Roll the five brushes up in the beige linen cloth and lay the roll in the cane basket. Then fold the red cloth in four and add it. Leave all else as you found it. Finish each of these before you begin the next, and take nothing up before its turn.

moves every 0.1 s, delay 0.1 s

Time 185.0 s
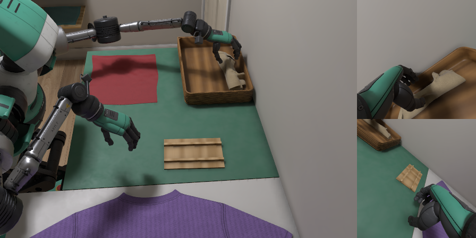C542 R456704450500600500600500505044t515517624i521576626m504576626r487577621l473578609e397678374 L546711575529596503405529492048t515484625i521422626m504421626r487421621l473419609e426690591

L454467489499501505500
L452478481499501510500
L454492473499502515500
L460501471499502516500e499492501
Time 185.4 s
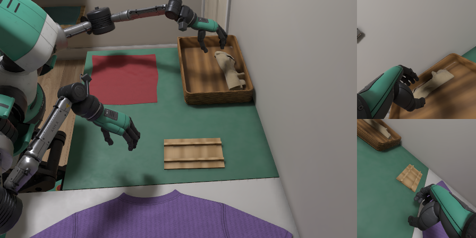C542 R456704451500600500600500505044t515517624i521576626m504576626r487577621l473578609e397678374 L529698571524597502403524492048t515484625i521422626m504421626r487421621l473419609e419686601

L474504480499502512500
L489502491
hold
L500500499500500501500
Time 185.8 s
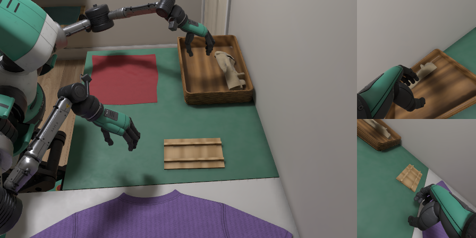C542 R456704450500600500600500505044t515517624i521576626m504576626r487577621l473578609e397678374 L517699563510600501401510494048t515484625i521422626m504421626r487421621l473419609e419684601

hold
hold
B499502500
B496508500
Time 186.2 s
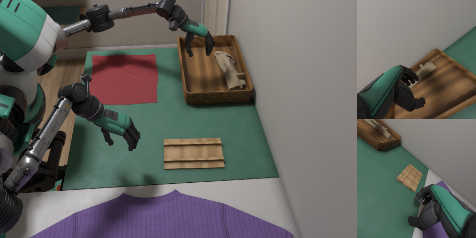C542 R456704450500600500600500505044t515517624i521576626m504576626r487577621l473578609e397678374 L517699563509600501401509494048t515484625i521422626m504421626r487421621l473419609e419684601

B491517500
B487526500
B482534500
B479541500
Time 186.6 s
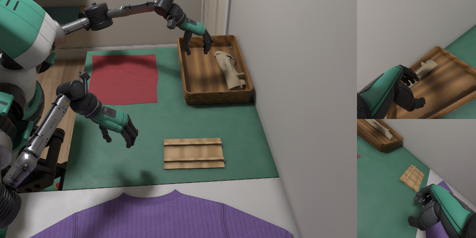C542 R453704455499600500600501505044t515517624i521576626m504576626r487577621l473578609e394678380 L514699568508600501401508494048t515484625i521422626m504421626r487421621l473419609e416684606

B476547500
B474551501
B472554501
B471555501
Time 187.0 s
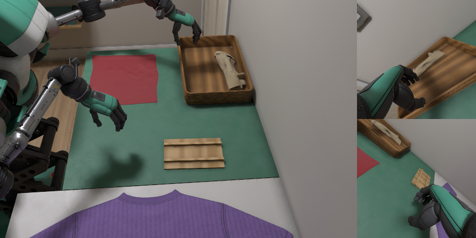C542 R444704470500600500600500505044t515517624i521576626m504576626r487577621l473578609e384678397 L505699583509600501401509494048t515484625i521422626m504421626r487421621l473419609e405684624

B472554500
B473552500
B476548500
B478542500
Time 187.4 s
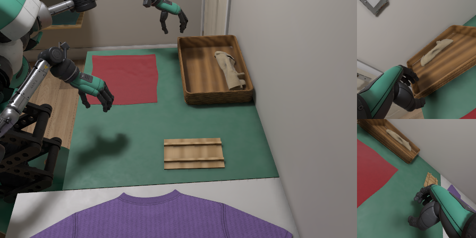C542 R430704495500600500600500505044t515517624i521576626m504576626r487577621l473578609e371678418 L491699607509600501401509494048t515484625i521422626m504421626r487421621l473419609e393684645

B482535500
B486528500
B491519500
B495510500
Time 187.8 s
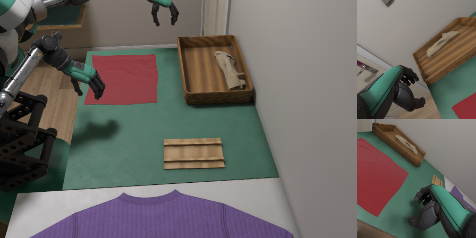C542 R421704509500600499600500505044t515517624i521576626m504576626r487577621l473578609e363678432 L482699621509600500401509494048t515484625i521422626m504421626r487421621l473419609e384684659

hold
hold
hold
hold
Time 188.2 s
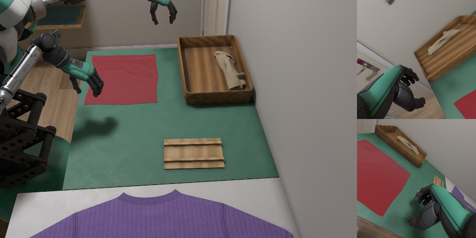C542 R420704511500600500600500505044t515517624i521576626m504576626r487577621l473578609e362678435 L481699623509600501401509494048t515484625i521422626m504421626r487421621l473419609e383684662

hold
hold
L500500500
hold
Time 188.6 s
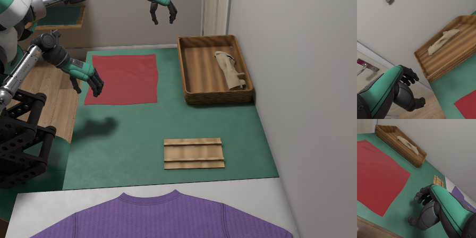C542 R420704511500600500600500505044t515517624i521576626m504576626r487577621l473578609e362678435 L481699624509600501401509494048t515484625i521422626m504421626r487421621l473419609e383684662

hold
hold
R509505511t500498500i500502500m500502500r500502500l500503500 L482507489500500501500
R519511522 L465514478500500502500
R525515530l500502500 L454519472500501503500t500501500
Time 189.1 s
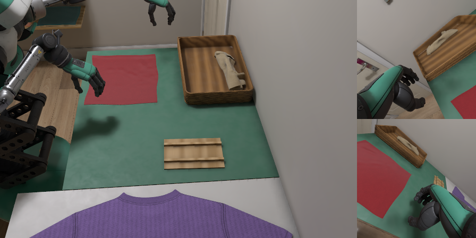C542 R422705514500600500600500505045t515517624i521577626m504577626r487578621l473580609e363678436 L477701621508600501400508494048t515484625i521422626m504421626r487421621l473419609e382685663

R525514530 L454519473500501503500
R524514529 L454519472500501504500e489505510
R524514528500501499500 L454518471e491503508
R522513526 L454518471499500504500e493504506
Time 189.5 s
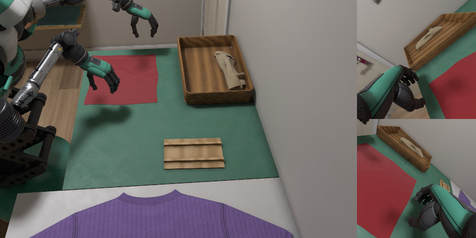C542 R432711526499600499600501505047t515516624i521578626m504578626r487579621l473581609e378677444 L459708610504600501400504495048t515485625i521422626m504421626r487421621l473419609e376688668

R521513524 L455519472499500504500e495505504
R519512522 L461517476
R516511520 L469514481500501502500
R510507512 L482509489
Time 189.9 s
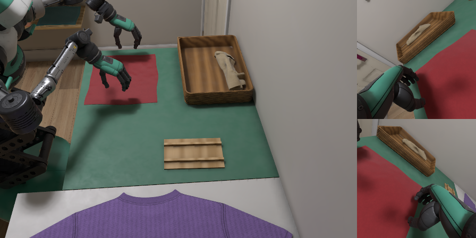C542 R441716535499600499600501505047t515516624i521578626m504578626r487579621l473581609e388677453 L443715599501600500400501495049t515485625i521422626m504421626r487421621l473419609e374690670

R504502505 L493503496500500501500
hold
hold
hold
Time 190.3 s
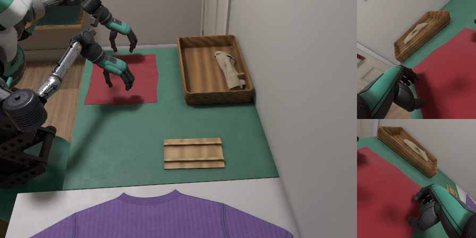C542 R442718537500600499600500505047t515516624i521578626m504578626r487579621l473581609e391678456 L440717597500600500400500495049t515485625i521422626m504421626r487421621l473419609e374691670

hold
R500502500 L500501500
R500510500 L499510499
R500519499501500500500 L499520499
R500525499 L500526499
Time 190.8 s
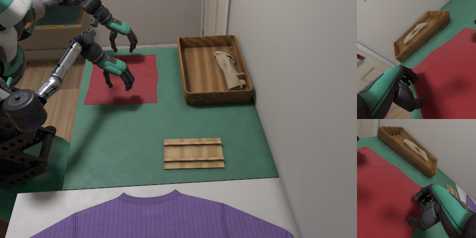C542 R442719537500600499600500504047t515516624i521578626m504578626r487579621l473581609e390679456 L440718597500600500400500495049t515485625i521422626m504421626r487421621l473419609e374691670

R500525499 L500524500
R499517500 L500517500
R499509500 L499509501
R499504500 L499505500
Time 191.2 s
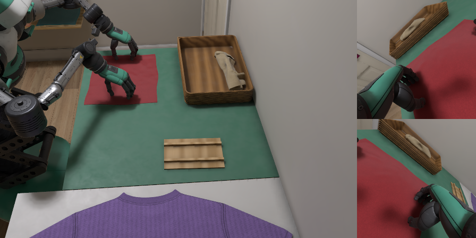C542 R443728537500600500600500504047t515516624i521578626m504578626r487579621l473581609e390683455 L440727597500600500400500495049t515485625i521422626m504421626r487421621l473419609e373695670

R499505500 L499505500
R500505500
Rt500499500i500501500
Lm500501500
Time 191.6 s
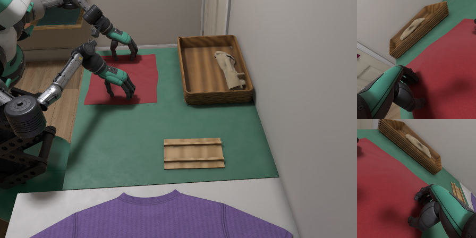C542 R442728537501600500600499504047t515516624i521578626m504578625r487579621l473581609e390683455 L440728597501600500400501495048t515485625i521421626m504421625r487421621l473419609e372695671

Rt500503500i500497500m500497500r500497500l500498500 Lt500497500i500503500m500503500r500503500l500501500
R500504500t500505500i500495500m500495500r500495500l500496500 L500504500t500495500i500505500m500505500r500505500l500504500
Ri500495500 Li500506500m500505500
Ri500494500m500495500r500495500l500496500 Lt500495500i500506500m500505500r500505500l500504500
Rt500504500i500494500m500495500r500495500l500496500 L500503500t500495500i500506500m500505500r500505500l500504500
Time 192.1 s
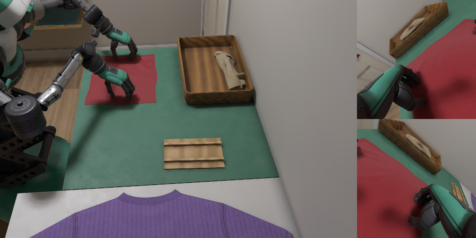C542 R442728537501600500600499504041t515518624i521574626m504574625r487574621l473577609e390683455 L439728597501600500400501495042t515482625i521425626m504426625r487426621l473423609e372695671

R500503500i500494500m500495500l500496500 Li500506500m500505500r500505500l500504500
Rt500504500i500494500m500495500r500496500l500496500 Lt501495500i500506500m500505500r500505500l500504500
R500504500t500504500i500494500m500495500r500496500l500496500 Lt501495500i500506500m500505500r500505500l500504500
Rt500504500i500494500m500495500r500496500l500496500 Lt500494500i500506500m500505500r500505500l500504500
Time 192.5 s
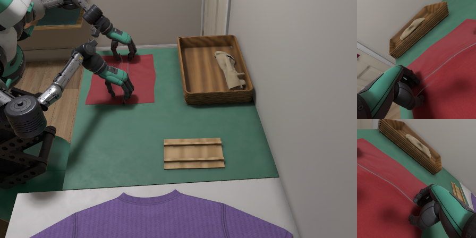C542 R442728537500600500600499504033t515520624i521568626m504569625r487569621l473573609e390683455 L439728597501600500400501495033t515479625i521431626m504431625r487431621l472427609e372695671

Rt500505500i500494500m500495500r500496500l500495500 Lt500494500i500506500m500505500r500505500l500505500
Ri500494500m500495500r500496500l500495500 L501504500t500494500i500506500m500505500r500505500l500505500
Rt500505500i500494500m500495500r500496500l500495500 Lt500494500i500506500m500505500r500505500l500506500
Rt500505500i500494500m500495500r500496500l500494500 Lt500494500i500506500m500505500r500505500l500506500
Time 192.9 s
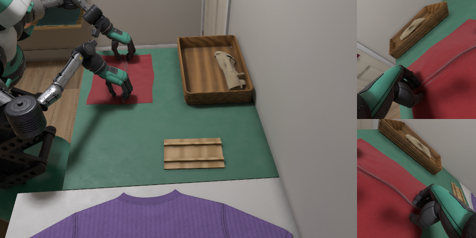C542 R442728537501600501600499504021t515524624i521560626m504561625r487564621l472566609e390683455 L440728597501600500400501495019t515472625i521439626m504438625r487439621l472434610e372695671

Rt500505500i500494500m500495500r500496500l500494500 Lt500493500i500507500m500505500r500505500l500506500
Rt500506500i500493500m500495500r500495500l500494500 Lt501493500i500507500m500505500r500505500l500506500
Rt500506500i500493499m500495500r500495500l500494500 Lt501493499i500507499m500505500r500505500l500506500
Rt500506500i500492498m500495500r500495500l500494500 L500504500t500493500i500507499m500505500r500505500l500506500
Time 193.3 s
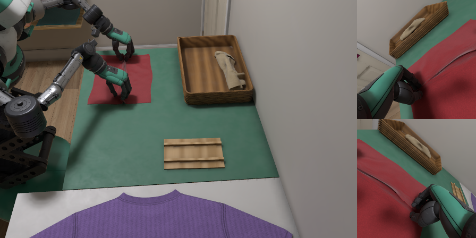C542 R442728537501600501600499504011t515529625i521554627m504556625r487558621l472559610e390683455 L440728597501600500400501495006t515466625i521446626m504444625r487445622l472441610e372695671

Rt500503500m500495500r500495500l500494500 Lt500493499i500507498m500505500r500505500l500506500
Ri500497499m500494499r500495500l500494500 Lt500498499m500505500r500505500l501506500
Rm500494499r500495500l501495500 Li499503499m500506499r500505500l501505500
R500504499t501509498i500497499m500499499r500494500 Lt500491498i499504499m500501499
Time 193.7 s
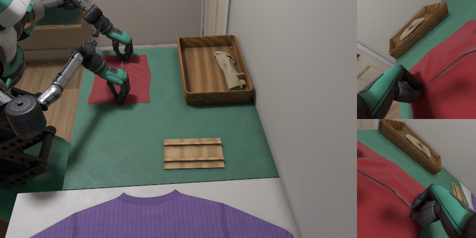C542 R442728537500600501600500504005t515530625i521550625m504550625r487552622l472552610e390683455 L440728597501600500400501495000t515465625i522449626m504450626r487451622l472449610e372695671

Rt501514496i499494498m500499499 L500503500t501485496i499506497m500501498
Rt502519494i499492497m500498498 Lt502480494i499509496m500501498
Ri499492497 L501504501t502481493i499510496m500503498
R500504500
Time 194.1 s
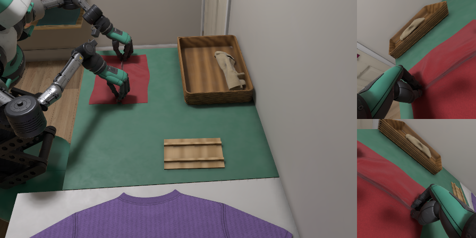C542 R442728537500600500600500505000t515534624i521549625m504550625r487547622l473549610e390683455 L439728597500600500400500495000t515463625i521450626m504449625r487453622l473451610e373695670

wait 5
R501505500
hold
hold
R500504500
L500505500
hold
L500504500
hold
R500505500
hold
R500504500
hold
hold
R500500500 L501500501
R500496500 L501496501
